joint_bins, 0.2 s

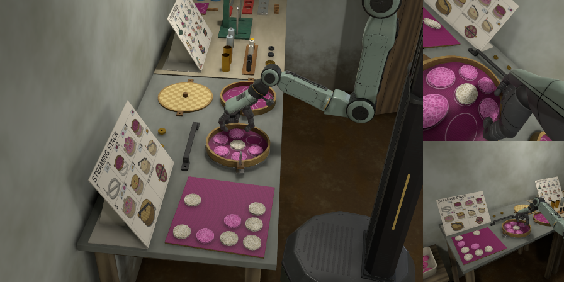R joints 3 -6 114 12 -73 -19, 524 37 44, 0 0 -100, 96 28 0, 40, tips 19 16 140, 19 97 142, 8 53 86, -13 49 76. Torso joints 698. Base. Camera 175 1644 1214, 22 -77 -60, -96 -27 0

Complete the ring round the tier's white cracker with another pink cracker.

102 126 144 102 120 170 89 128 128 128 128 128 128 128 128 130 128 128 129 128 128 128 128
